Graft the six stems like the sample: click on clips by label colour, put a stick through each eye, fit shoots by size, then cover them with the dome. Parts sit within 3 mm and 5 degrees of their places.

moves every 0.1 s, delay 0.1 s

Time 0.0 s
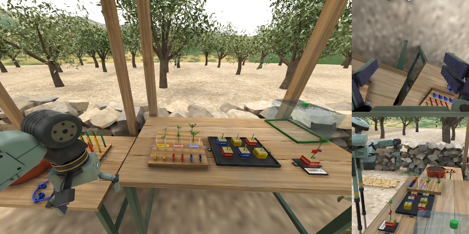C526 R439591300500600500406500465120e415550215

hold
B501498500
B503493500
B506486500
B510478500
B513472500
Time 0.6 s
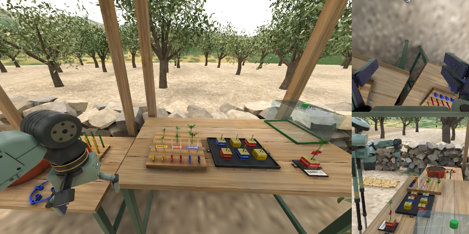C526 R439591300500600500406500465120e414550214

B515468500
B516464501
B517461501
B518460500
B517462500
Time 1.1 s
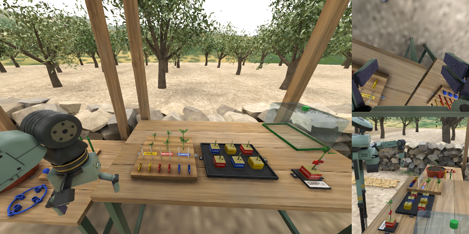C526 R439591300500600500406500465120e413550213

B516463500
B515466501
B514470500
B511476500
B508482500
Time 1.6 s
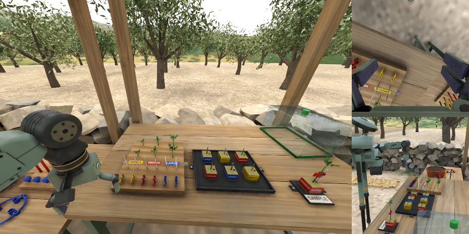C527 R439591300500600500406500465120e414550214

B505489500
hold
hold
hold
hold
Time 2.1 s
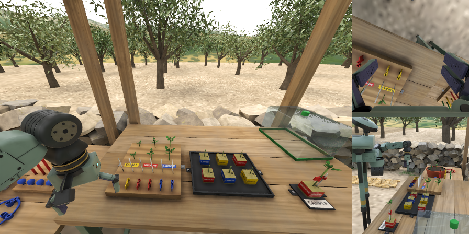C526 R439591300500600500406500465120e415550215

hold
R510499501500497500460
R523498502500494500460
R538496503500491500460e500489515
R547495503500488500460e497491524
